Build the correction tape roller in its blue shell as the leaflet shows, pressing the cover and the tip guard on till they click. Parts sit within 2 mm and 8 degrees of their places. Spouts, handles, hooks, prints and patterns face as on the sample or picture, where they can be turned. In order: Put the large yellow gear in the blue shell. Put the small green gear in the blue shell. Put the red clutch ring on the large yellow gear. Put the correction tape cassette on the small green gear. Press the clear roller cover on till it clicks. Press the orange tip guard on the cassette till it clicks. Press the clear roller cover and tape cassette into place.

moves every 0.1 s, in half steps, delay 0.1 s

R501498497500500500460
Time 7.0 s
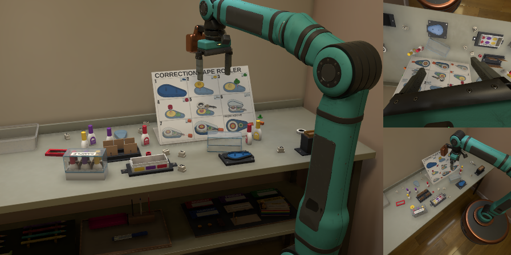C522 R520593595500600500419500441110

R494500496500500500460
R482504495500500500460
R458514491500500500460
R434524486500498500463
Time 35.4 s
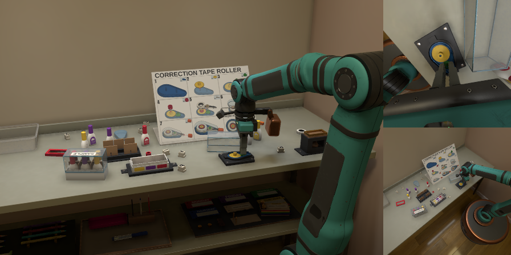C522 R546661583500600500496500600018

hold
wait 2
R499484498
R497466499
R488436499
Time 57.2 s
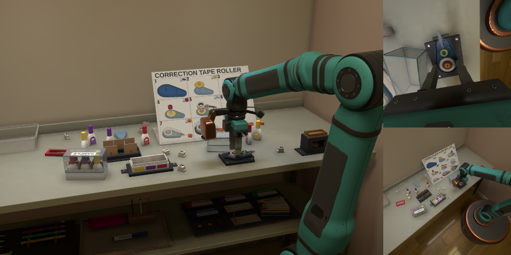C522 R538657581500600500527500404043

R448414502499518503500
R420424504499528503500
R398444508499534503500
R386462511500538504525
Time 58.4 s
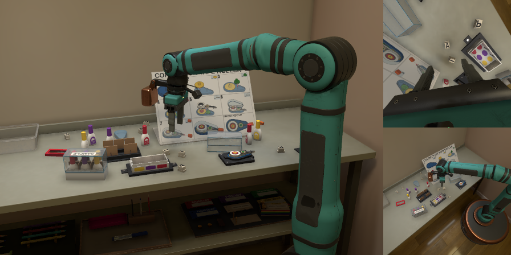C522 R483639593495600502464500407068

R392498557503538505500
R393500560503538505500
R398498565503538505500
R402500569503538503500
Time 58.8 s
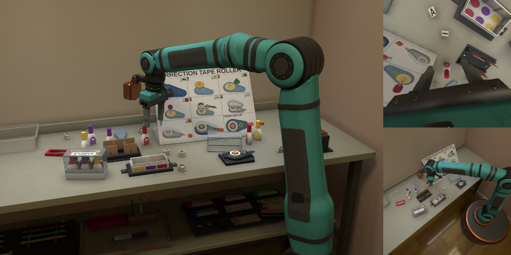C522 R462639604493600505442500419068

R406498572503538503500
R407500576504538505500
R412506580504538505500
R416514585503538503500
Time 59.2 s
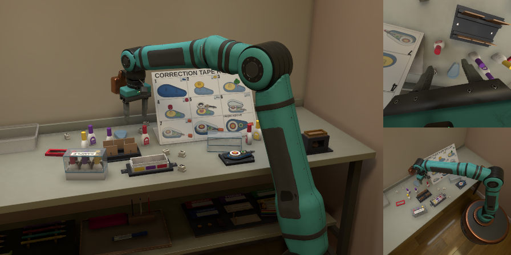C522 R444639618493599508423500436068

R422528584503536503500
R429544581503534503500
R448562564503528503500
R466574545503518501500
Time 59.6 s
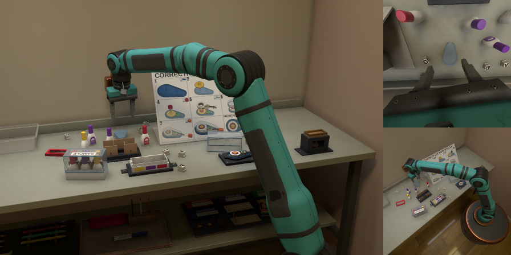C522 R429646634494599512410500456068

R484564523503510501500
R497546508
R503520501
R504506498
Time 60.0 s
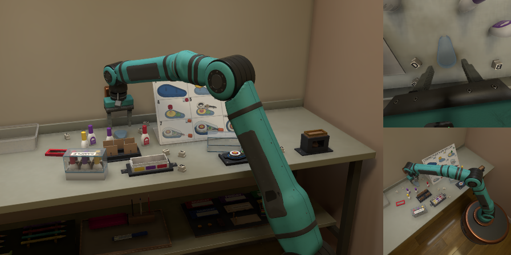C522 R425657638495599513407500462068

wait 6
R503496501
hold
hold
hold
R501510502500498500500
R500524504500496500500
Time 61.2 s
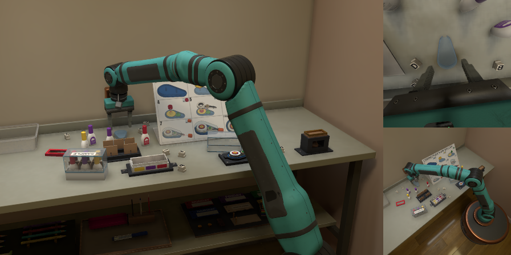C522 R426658638495599513408500462068

R500534504
R501532502
R502518499
R502506499
